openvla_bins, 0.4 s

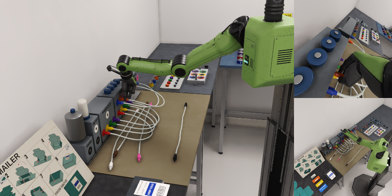R -112 0 1721, -10 98 19, 36 -14 92, 8, tips 15 33 124, 24 57 126, 7 56 125, -10 43 56. Base. Camera 1720, -6 -90 -43

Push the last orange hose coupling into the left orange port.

124 127 128 127 129 130 0 128 133 126 127 126 127 128 126 127 128 128 128 128 128 128
